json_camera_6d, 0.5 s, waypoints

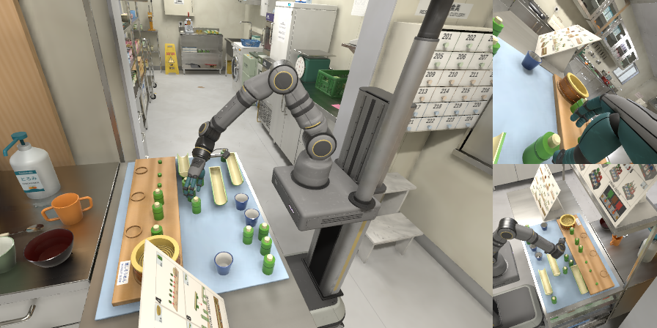R -176 95 868, -15 94 31, -29 26 -92, 47, tips 12 10 105, 17 69 105, 3 69 105. Base. Camera 651, 6 -84 -54
{"arm": {"position": [-0.176, 0.095, 0.868], "rotation": [0.946, 0.225, -0.232, -0.288, 0.261, -0.921], "gripper": 0.047, "thumb": [0.012, 0.010, 0.105], "index": [0.017, 0.069, 0.105], "middle": [0.003, 0.069, 0.105]}, "base": [0.000, 0.000, 0.000]}

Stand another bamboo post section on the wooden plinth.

{"arm": {"position": [-0.173, 0.114, 0.879], "rotation": [0.952, 0.211, -0.222, -0.274, 0.258, -0.927], "gripper": 0.048, "thumb": [0.012, 0.009, 0.105], "index": [0.017, 0.070, 0.105], "middle": [0.003, 0.069, 0.105]}, "base": [0.000, 0.000, 0.000]}
